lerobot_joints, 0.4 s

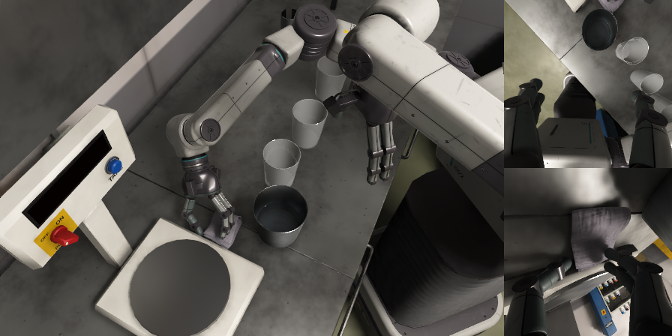R joints -56 141 71 76 143 -61 -120, 752 -144 29, 4 70 -72, -80 45 40, 48, tips 0 -33 145, 12 32 147, -12 32 147. L joints 157 5 -104 66 -42 103 -29, 483 -78 322, 0 0 -100, 0 -100 0, 126, tips 0 75 145, 12 -74 147, -12 -74 147. Torso joints 116. Camera 798 260 854, -19 -54 -82, -94 34 0
{"right_j1.pos": -55.7, "right_j2.pos": 141.4, "right_j3.pos": 71.1, "right_j4.pos": 75.6, "right_j5.pos": 143.5, "right_j6.pos": -60.8, "right_j7.pos": -120.1, "right_grip.pos": 38, "right_thumb_x.pos": 0.0, "right_thumb_y.pos": -33.0, "right_thumb_z.pos": 145.1, "right_index_x.pos": 11.5, "right_index_y.pos": 31.7, "right_index_z.pos": 146.5, "right_middle_x.pos": -11.5, "right_middle_y.pos": 31.7, "right_middle_z.pos": 146.8, "left_j1.pos": 157.4, "left_j2.pos": 4.8, "left_j3.pos": -103.5, "left_j4.pos": 65.7, "left_j5.pos": -41.9, "left_j6.pos": 103.1, "left_j7.pos": -29.4, "left_grip.pos": 100, "left_thumb_x.pos": 0.0, "left_thumb_y.pos": 75.1, "left_thumb_z.pos": 145.4, "left_index_x.pos": 11.5, "left_index_y.pos": -74.0, "left_index_z.pos": 146.6, "left_middle_x.pos": -11.5, "left_middle_y.pos": -74.1, "left_middle_z.pos": 146.5, "t1.pos": 115.6}

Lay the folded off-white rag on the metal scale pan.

{"right_j1.pos": -55.0, "right_j2.pos": 140.9, "right_j3.pos": 70.6, "right_j4.pos": 77.9, "right_j5.pos": 143.3, "right_j6.pos": -59.7, "right_j7.pos": -118.9, "right_grip.pos": 38, "right_thumb_x.pos": 0.0, "right_thumb_y.pos": -33.2, "right_thumb_z.pos": 145.6, "right_index_x.pos": 11.5, "right_index_y.pos": 31.4, "right_index_z.pos": 146.9, "right_middle_x.pos": -11.5, "right_middle_y.pos": 31.3, "right_middle_z.pos": 146.8, "left_j1.pos": 157.4, "left_j2.pos": 4.8, "left_j3.pos": -103.5, "left_j4.pos": 65.7, "left_j5.pos": -41.9, "left_j6.pos": 103.2, "left_j7.pos": -29.4, "left_grip.pos": 100, "left_thumb_x.pos": 0.0, "left_thumb_y.pos": 75.1, "left_thumb_z.pos": 145.4, "left_index_x.pos": 11.5, "left_index_y.pos": -74.0, "left_index_z.pos": 146.6, "left_middle_x.pos": -11.5, "left_middle_y.pos": -74.1, "left_middle_z.pos": 146.5, "t1.pos": 115.4}
